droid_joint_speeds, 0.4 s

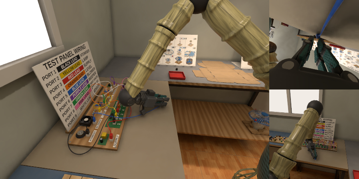R joints 132 13 14 107 -40 -101 -1, 546 -322 29, -76 -54 -36, 58 -81 0, 14. Torso joints 458. Camera 600 305 462, 15 -85 -51, -98 -17 0

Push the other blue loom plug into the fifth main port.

[-0.01, 0.00, -0.01, -0.01, -0.01, 0.00, -0.01, 0.87, 0.000]
